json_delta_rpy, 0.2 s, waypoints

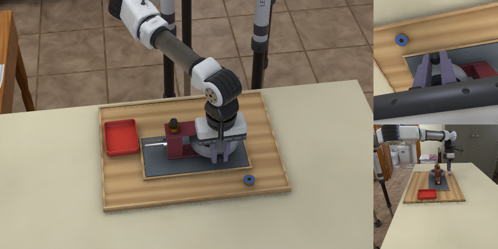R 804 139 95, 0 0 -100, 38 -92 0, 16. Base. Camera 1763 281 1227, -67 -15 -73, -21 98 -1

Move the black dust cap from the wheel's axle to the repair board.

{"arm": {"position": {"x": 11.0, "y": 2.8, "z": -41.0}, "rotation": {"roll": 0.0, "pitch": -0.5, "yaw": -7.5}, "grip": 0.00}, "base": {"forward": -0.2, "left": 0.0, "turn_left": 0.0}}
